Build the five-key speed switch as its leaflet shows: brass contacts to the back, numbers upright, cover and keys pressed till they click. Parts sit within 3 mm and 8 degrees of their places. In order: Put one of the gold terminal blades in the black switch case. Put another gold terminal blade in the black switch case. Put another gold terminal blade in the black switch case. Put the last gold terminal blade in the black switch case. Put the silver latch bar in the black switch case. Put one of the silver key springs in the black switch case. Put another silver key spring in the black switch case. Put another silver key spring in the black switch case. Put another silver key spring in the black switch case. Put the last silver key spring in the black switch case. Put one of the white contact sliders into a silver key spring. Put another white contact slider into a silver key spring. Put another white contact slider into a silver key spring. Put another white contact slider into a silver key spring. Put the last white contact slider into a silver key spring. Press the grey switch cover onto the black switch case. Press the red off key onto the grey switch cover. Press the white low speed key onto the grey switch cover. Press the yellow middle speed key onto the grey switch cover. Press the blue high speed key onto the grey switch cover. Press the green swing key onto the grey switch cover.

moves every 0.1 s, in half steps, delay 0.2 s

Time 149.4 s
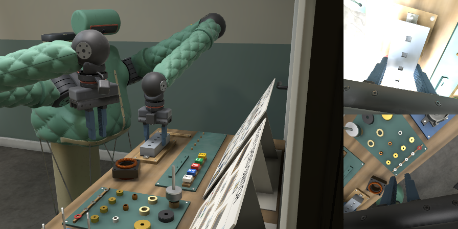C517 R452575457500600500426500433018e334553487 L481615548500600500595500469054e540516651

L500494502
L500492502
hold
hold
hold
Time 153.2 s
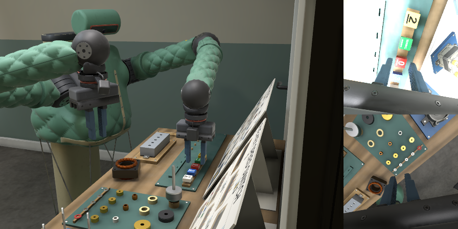C517 R452575456500600500426500433018e333552487 L515614503500600500595500469036e531535628

L498516502500498500500
L498510504
L498504504
hold
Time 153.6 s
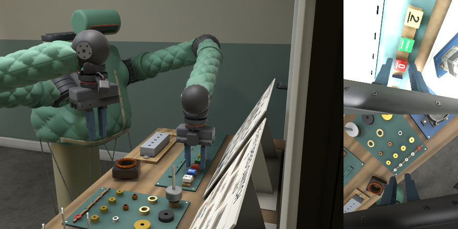C517 R452575456500600500426500433018e333552487 L515618502500600500595500470036e531537627

hold
L500496502500500500476
hold
hold
hold
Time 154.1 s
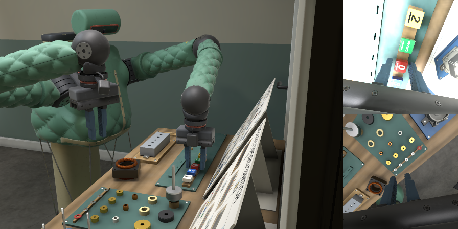C517 R452575456500600500426500433018e333552487 L515618503500600500595500470036e531537627

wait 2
L498486504
L498472504
L497452508
L493442515
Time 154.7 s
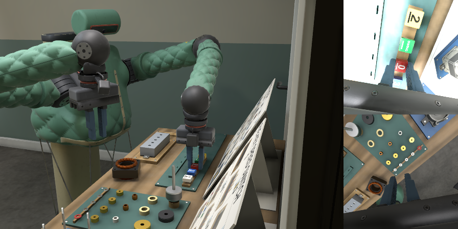C517 R452575456500600500426500433018e333553487 L515617503500600500595500470023e531537627

L485448535500500496500
L473464558502500496500
L460480579503500494500e509462531
L455492590504502496500e511462537
